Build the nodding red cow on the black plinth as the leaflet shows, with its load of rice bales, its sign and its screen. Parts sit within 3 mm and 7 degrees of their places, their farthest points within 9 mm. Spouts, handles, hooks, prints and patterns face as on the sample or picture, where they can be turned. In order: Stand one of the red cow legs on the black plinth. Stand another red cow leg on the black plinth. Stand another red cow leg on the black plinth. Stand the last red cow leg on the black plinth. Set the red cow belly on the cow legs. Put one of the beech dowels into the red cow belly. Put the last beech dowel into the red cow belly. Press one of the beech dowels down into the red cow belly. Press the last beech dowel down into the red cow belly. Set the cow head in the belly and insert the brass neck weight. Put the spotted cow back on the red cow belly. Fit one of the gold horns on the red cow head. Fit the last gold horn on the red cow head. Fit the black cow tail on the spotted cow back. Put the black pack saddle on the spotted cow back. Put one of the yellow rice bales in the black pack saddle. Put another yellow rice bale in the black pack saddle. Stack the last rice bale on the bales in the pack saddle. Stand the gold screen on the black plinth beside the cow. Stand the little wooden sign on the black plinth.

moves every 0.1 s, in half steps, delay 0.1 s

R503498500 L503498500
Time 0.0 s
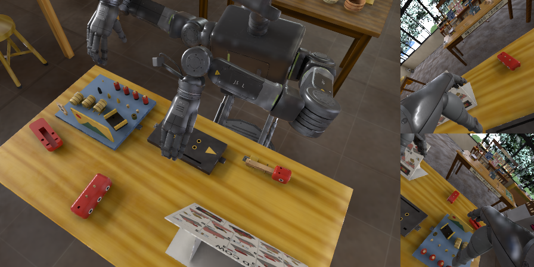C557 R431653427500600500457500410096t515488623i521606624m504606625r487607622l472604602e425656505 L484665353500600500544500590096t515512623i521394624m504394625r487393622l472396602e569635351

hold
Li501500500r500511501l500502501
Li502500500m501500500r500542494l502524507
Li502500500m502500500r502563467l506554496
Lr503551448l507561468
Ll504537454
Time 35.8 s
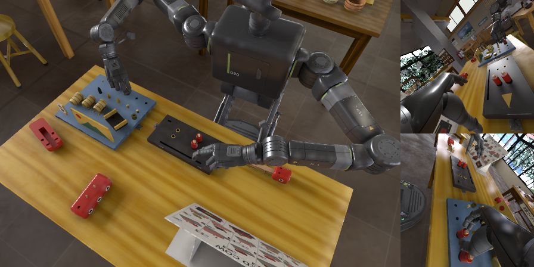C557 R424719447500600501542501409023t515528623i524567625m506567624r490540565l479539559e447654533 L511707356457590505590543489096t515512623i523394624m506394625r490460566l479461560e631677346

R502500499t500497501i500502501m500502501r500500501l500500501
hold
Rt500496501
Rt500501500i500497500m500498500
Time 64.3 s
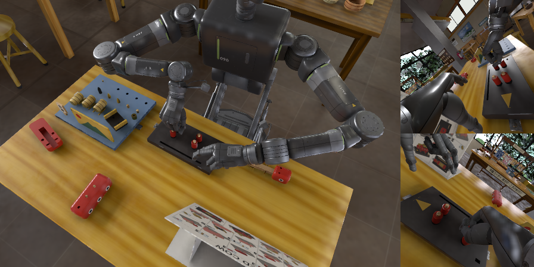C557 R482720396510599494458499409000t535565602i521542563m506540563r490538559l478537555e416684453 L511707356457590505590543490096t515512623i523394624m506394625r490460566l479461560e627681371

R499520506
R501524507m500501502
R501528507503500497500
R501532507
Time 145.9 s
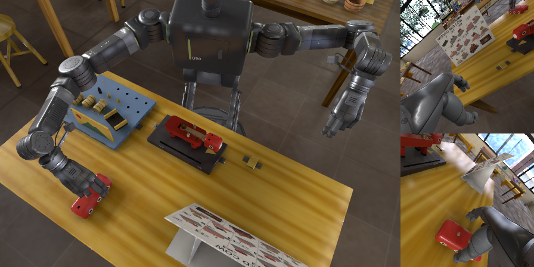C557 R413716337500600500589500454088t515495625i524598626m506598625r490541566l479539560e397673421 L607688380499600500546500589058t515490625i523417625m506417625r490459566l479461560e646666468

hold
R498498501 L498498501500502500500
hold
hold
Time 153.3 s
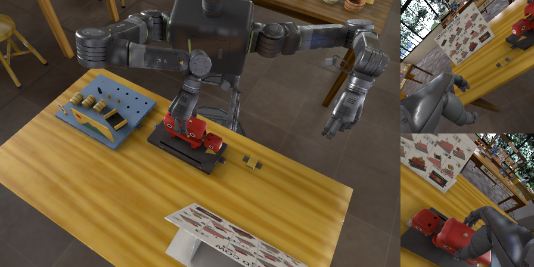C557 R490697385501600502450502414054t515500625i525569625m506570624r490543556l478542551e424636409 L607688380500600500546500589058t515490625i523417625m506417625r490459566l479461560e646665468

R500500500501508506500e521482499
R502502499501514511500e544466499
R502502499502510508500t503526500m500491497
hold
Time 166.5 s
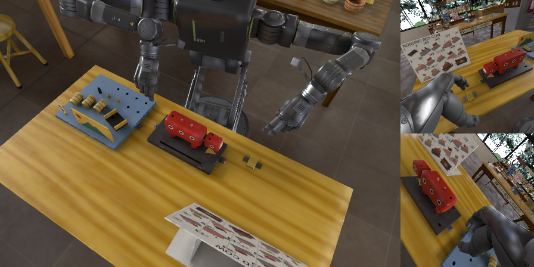C557 R455697420498600501492501400022t515520624i516571625m506543574r490540566l478539559e386646486 L556691383463590524554500584073t515497625i523410625m506410625r490459566l479461560e642666442

R423528528499462498500t500509499i500494499m500501500r500500499e460556620 L393520473512498519500
R424528529500462500500t499498501i499506502m500500501r500500501l500500501e472554613 L390522473509498518500
R421530532500462500500t500498501i500503501e484552610 L393526473510498520500
R420532534500464500500t500497501 L398528475514496522500
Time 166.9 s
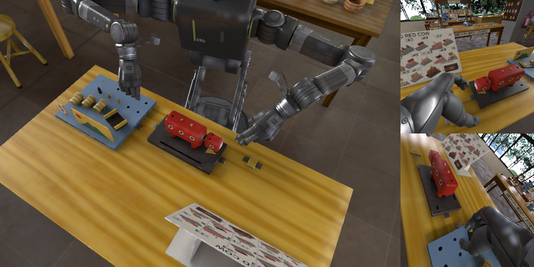C557 R439703426498600501518501402015t515525624i515568625m506543574r490540565l479539559e380658510 L533696378452582531553500585073t515497625i523409625m506410625r490459566l479461560e632670426

R415534538500464500500 L414530476517496527500e457524454
R415536538500464500500 L434536482518496529500
R429532531502464499500 L466542488513496525500
R451528524502464499500 L491546496509498518500
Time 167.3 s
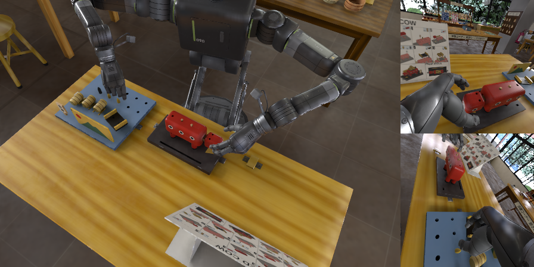C557 R421711433500600500542500409018t515523625i515570626m506543574r490540566l479539560e381665527 L516702373437567539552498586073t515497625i523409625m506410625r490459566l479461560e624676419

R475524513500470500500 L503528501
R490522506498478501500 L503512501
R498514501
R501504502500496500500
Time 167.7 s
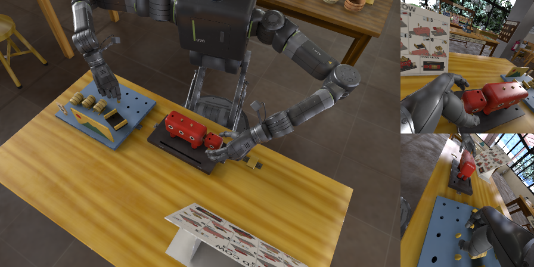C557 R416716435500600500559500419018t515523625i515570626m506543574r490540566l479539560e381666528 L515708373433562541551499586073t515497625i523409625m506410625r490459566l479461560e624679420

hold
hold
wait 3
R503496501 L503496501
R504496500
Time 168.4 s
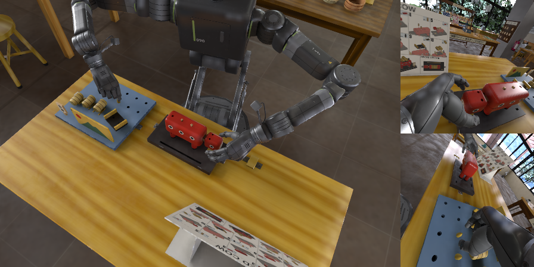C557 R416716435500600500559500419018t515523625i515570626m506543574r490540566l479539560e381666528 L515708373433563540551499586073t515497625i523409625m506410625r490459566l479461560e624679420

hold
hold
hold
R500508504t500507500i500494500
R500518504t501509498i501492498r500500499l500500499
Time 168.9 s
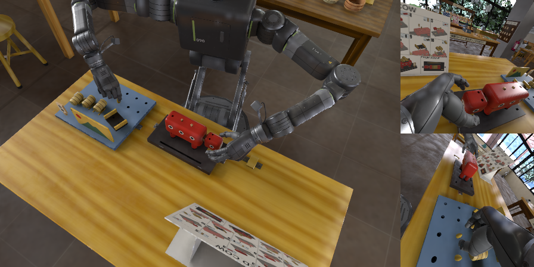C557 R417716435500600500559500419018t515523625i516570626m506543574r490540566l479539560e381666528 L515707373433563540551499586073t515497625i523409625m506410625r490459566l479461560e624679420

R502526503t500503500i499497500r500500501l501500500
R501528502t500505499i500495499r499500500l501500500
R501524502t501512497i501487497m500500498r500500498l500501498
R501516502t500501499i500497499m500500501r500500499l499500500
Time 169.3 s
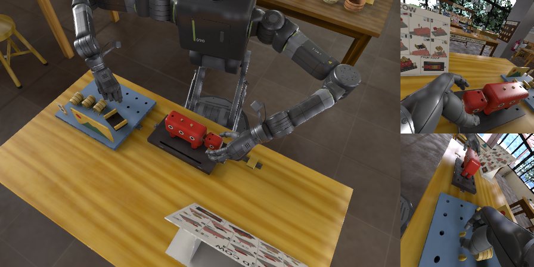C557 R417722435500600500559500419007t515531624i516563625m506543574r490540566l479539560e381667528 L515707373433563540551499586073t515497625i523409625m506410625r490459566l479461560e624679420

Rt499497501i499504501r500500501l500500501
R501502502t499494502i499507502
Rr500500501
Rt500499500i500501500
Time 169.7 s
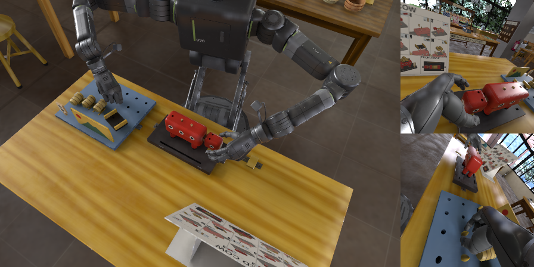C557 R417724435500600500559500419009t515530625i515563626m506543575r490540566l479539560e381667528 L515707373433563540551499586073t515497625i523409625m506410625r490459566l479461560e624679420

hold
Rt500506500i500494500
Rt500505500i500496500
Rt500505500i500495500
Rt500505500i501494500
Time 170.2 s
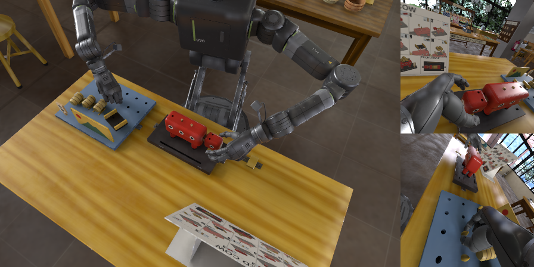C557 R417724435500600500559500419002t515534625i516559626m506543575r490540566l479539560e381667528 L515707373433563540551499586073t515497625i523409625m506410625r490459566l479461560e624679420

Rt500502499i500497499
Rt501507497i501493497m500500498r500500498l500500498
Rt501512496i502488495m500500497r500500497
Rt502514495i503487495m500500497r500500497l501500497
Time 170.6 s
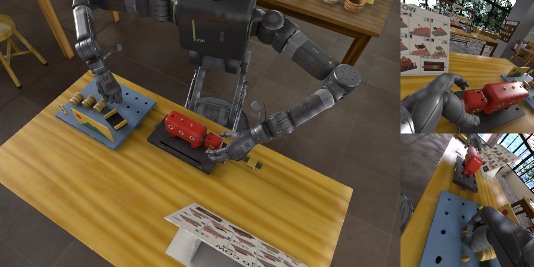C557 R417724435500600500559500419000t515535624i516557625m506543573r490540565l479539559e381667528 L515707373433563540551499586073t515497625i523409625m506410625r490459566l479461560e624679420

Ri502487495m500500497r500500497l501501497
Rm500500497r500500497
Rm500500497r500500497l501500498
Rm500500497r500500497l500500498
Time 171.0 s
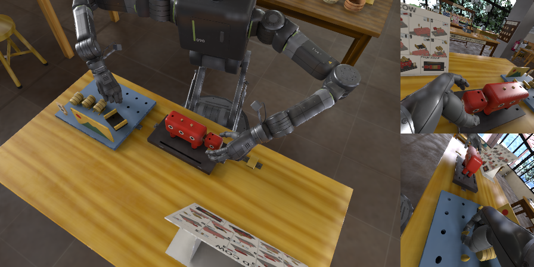C557 R417724435500600500559500419000t515536624i516557625m506544569r490540560l479540555e381667528 L515707373433563540551499586073t515497625i523409625m506410625r490459566l479461560e624679420

hold
R501494502m500500497r500501497l500500498 Lt500499500i500503500m500503500
R501472502500498500500 L502498503501498502500t500497500i500505500m500505500
R501444502m500500497r500501498l500501498 L503498505502498503500i500505500m500505500
R501416502500494500500 L505500504t500497500i500505500m500505500
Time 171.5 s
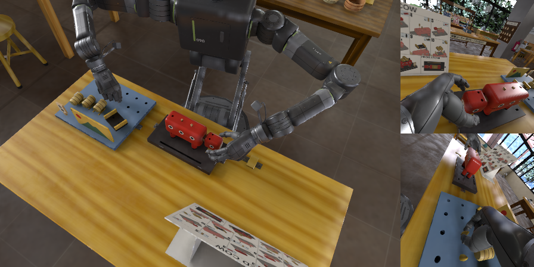C557 R417718435500600500560500420000t515536624i516557625m506544566r490541558l479540553e381666528 L516707373432562540550499586066t515495625i523414625m506414625r490459566l479461560e625679420

R503396501500490500500m500500497r500501499 Lt500497500i500505500m500505500
R514390491500484500500 Lt500497500i500505500m500505500
R530398481500482500500m500501498r500501499l500501499 L501498502t500497500i500505500m500505500
R557418464500482500500e494458428 Lt500496500i500505500m500505500e500500500
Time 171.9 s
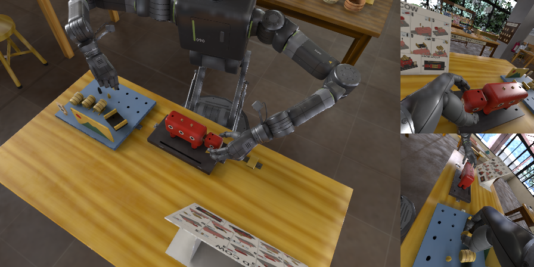C557 R420697433500600500567500426000t515536624i516557625m506544563r490542557l478541552e380663522 L516707373432561540551499586057t515492625i523420625m506420625r490459566l479461560e625679420

R578440451502484499500e498450411 Li500505500m500505500
R589462443502486499500e505448404 Lt500496500i500505500m500505500
R595476440500488500500e510458401 Lt500496500i500505500m500505500
R596486439500490500500e517466399 Lt500496500i500505500m500505500
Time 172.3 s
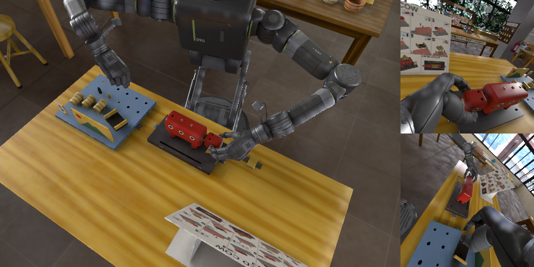C557 R437688422500600501575501434000t515536624i516557625m506545563r490542556l478542551e381653503 L516708373432561540551499586046t515487625i523426625m506427625r490459566l479461560e625679421

R599492439499490498500e524470400 Lt500495500i500505500m500505500
R599496439499490498500e532468401 Lt500495500i500505500m500505500
R595500440499490498500e543470399 Lt500500499i500502500m500500499
R595498440499488498500 Lt501489498i500504499m500505498r500500499l500499499
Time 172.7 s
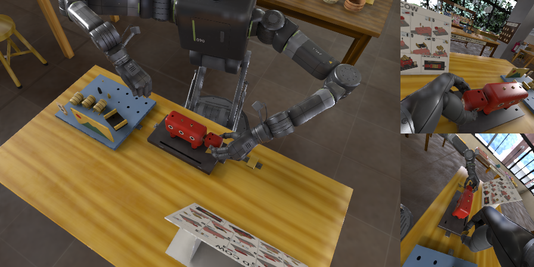C557 R457688409501600502579500439000t515536624i516557625m506545563r490542556l478542551e388646481 L516708373432561540551499586042t515486625i523430626m506430626r490459566l479461560e625679421

R595498440497488499500 Lt502477495i499509497m500510496r500500497l501500497
R596498439497488499500 Lt502469493i499513496m500514495
R595498440499490498500e570488408 Lr500500497l501500497
R595498440499490498500e575486417 Li499515496m499515495r500500497l501500497
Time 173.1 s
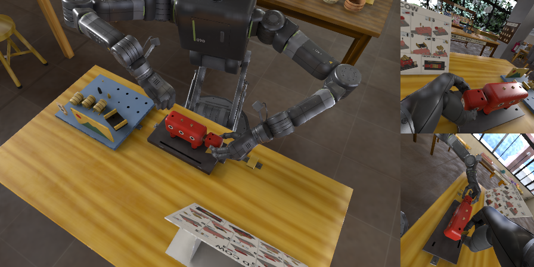C557 R477688396501600502584500446000t515536624i516557625m506545563r490542556l478542551e401643462 L516708373432561540551499586039t515483624i524430625m507430625r490459563l479461557e625679421

R595498440499492498500 Lr500500497
R595500440499492498500 Lr500500497l500500498
R595500440497492499500 Lt503470493r500500497l500500498
R593504441497488499500e599510432
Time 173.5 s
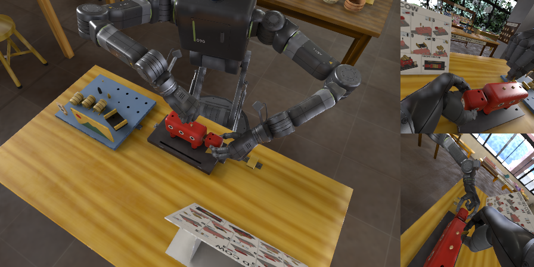C557 R497688382501600502588500452000t515536624i516557625m506545563r490542556l478542551e418644445 L516708373432561540551499586038t515484624i524431625m506431625r490460560l479461554e625679421

R586510445499486498500 Lr500499497l500499498
R557526464499488498500
R525538487499490498500
R502526499
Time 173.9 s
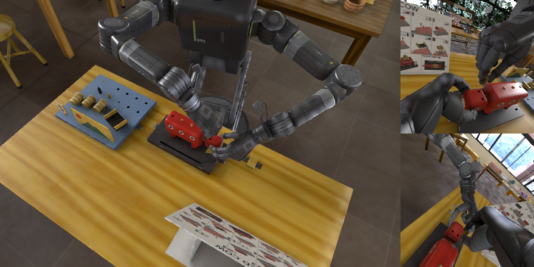C557 R510693374502600502592499460000t515536624i516557625m506545563r490542556l478542551e432649437 L516708373432561541551499586038t515484624i524431625m506431625r490459557l479460552e625679421

Lr499499499l500499499
hold
hold
hold
